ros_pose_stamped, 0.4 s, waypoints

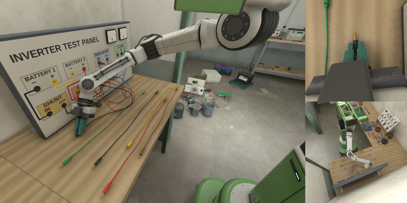R 864 195 18, -7 57 -82, 99 12 0, 10. Base. Camera 388 475 518, 31 -76 -57, -91 -41 5
pose: {position: {x: 0.8644, y: 0.1949, z: 0.0180}, orientation: {x: -0.634, y: -0.713, z: -0.201, w: 0.224}}
gripper: {position: 0.0101}
base: {forward: 0.0000, left: 0.0000, turn_left: 0.000}

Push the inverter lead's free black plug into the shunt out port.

pose: {position: {x: 0.8872, y: 0.1796, z: 0.1241}, orientation: {x: -0.768, y: -0.566, z: -0.242, w: 0.177}}
gripper: {position: 0.0000}
base: {forward: 0.0002, left: 0.0000, turn_left: 0.000}
